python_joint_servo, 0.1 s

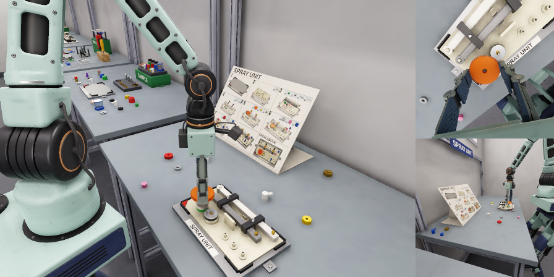R joints -36 15 -60 139 22 36 3, 316 -103 92, -1 0 -100, -70 -71 1, 57. Torso joints 380. Base. Camera -78 -480 525, 66 59 -47, 66 -75 -1
arm.servo_j([-0.622, 0.268, -1.041, 2.418, 0.393, 0.629, 0.052])
arm.gripper.move(0.057)
torso.move(0.380)
base.move(0.000, 0.000, 0.000)

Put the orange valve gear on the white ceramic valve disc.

arm.servo_j([-0.558, 0.308, -0.981, 2.426, 0.457, 0.597, -0.009])
arm.gripper.move(0.048)
